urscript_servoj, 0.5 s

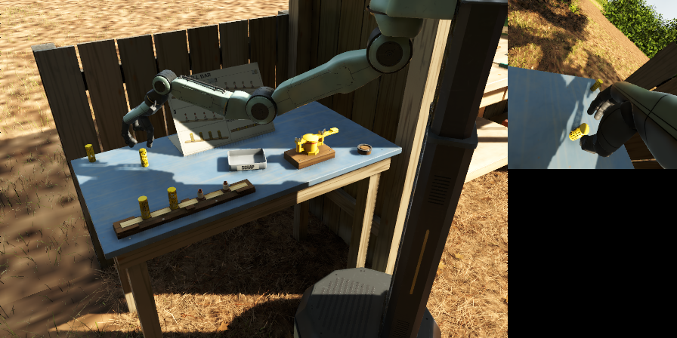R joints -7 55 50 1 -68 -2, 886 119 939, 0 0 -100, 99 15 0, 46, tips 19 24 148, 30 89 150, 8 88 149, -13 49 80. Torso joints 606. Base. Camera -4 1171 1641, 33 -78 -53, -93 -38 -2
servoj([-0.1193, 0.9570, 0.8751, 0.0168, -1.1901, -0.0309])
rq_move(154)
set_thumb([0.019, 0.024, 0.148])
set_index([0.030, 0.089, 0.150])
set_middle([0.008, 0.088, 0.149])
set_ring([-0.013, 0.049, 0.080])
set_torso([0.606])
set_base([0.000, 0.000, 0.0000])

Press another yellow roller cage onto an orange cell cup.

servoj([-0.1207, 0.9416, 0.7854, 0.0107, -1.0848, -0.0215])
rq_move(174)
set_thumb([0.020, 0.027, 0.148])
set_index([0.030, 0.084, 0.150])
set_middle([0.008, 0.084, 0.149])
set_ring([-0.013, 0.048, 0.080])
set_base([0.000, 0.000, -0.0005])
